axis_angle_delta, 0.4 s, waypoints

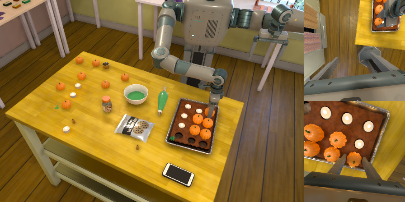R 605 98 42, 0 0 -100, -100 0 0, 66. L 429 326 323, 0 0 -100, 0 -100 0, 128. Base. Camera 1614 -67 1075, -70 -13 -71, -19 98 2

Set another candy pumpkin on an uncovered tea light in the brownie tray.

right position: -1.5 -3.8 4.8; gripper: 7.1
left position: 0.0 0.0 0.0; rotation: 0.97 -0.23 -0.01 0.1
base: 0.0 0.0 0.0
